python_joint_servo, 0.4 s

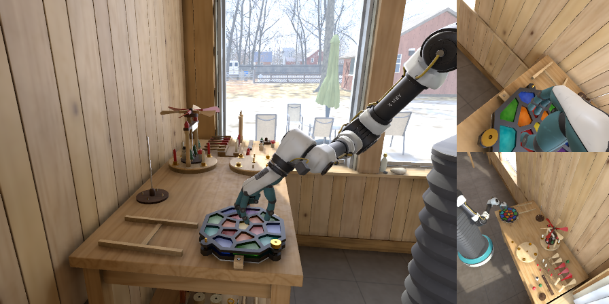R joints -14 39 111 10 -68 50, 384 -438 100, -1 0 -100, 84 -54 0, 40, tips 15 19 124, 24 74 125, 6 75 125, -10 40 66, -21 39 60. Torso joints 461. Base. Camera 864 56 489, -59 -76 -29, -79 61 0
arm.servo_j([-0.238, 0.677, 1.941, 0.171, -1.192, 0.878])
arm.gripper.move(0.040)
arm.move_thumb(0.015, 0.019, 0.124)
arm.move_index(0.024, 0.074, 0.125)
arm.move_middle(0.006, 0.075, 0.125)
arm.move_ring(-0.010, 0.040, 0.066)
arm.move_little(-0.021, 0.039, 0.060)
torso.move(0.461)
base.move(0.000, 0.000, 0.000)

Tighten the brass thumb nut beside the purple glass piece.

arm.servo_j([-0.339, 0.915, 1.921, 0.445, -0.921, 0.697])
arm.move_little(-0.022, 0.039, 0.059)
